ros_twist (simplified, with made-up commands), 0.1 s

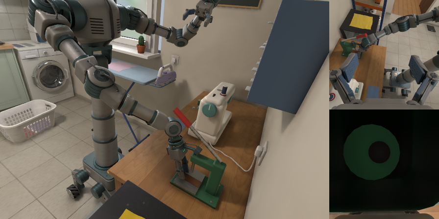R 645 -95 39, 40 0 -92, 5 -100 3, 33. L 441 208 608, 3 -88 -47, -98 -12 15, 96. Camera 823 -604 634, -45 75 -49, 83 56 9

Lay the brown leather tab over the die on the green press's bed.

right_twist: {linear: {x: 0.007, y: 0.003, z: -0.007}, angular: {x: 0.00, y: 0.00, z: 0.00}}
right_gripper: {position: 0.000}
left_twist: {linear: {x: 0.000, y: 0.000, z: 0.000}, angular: {x: 0.00, y: 0.00, z: 0.00}}
left_gripper: {position: 0.096}
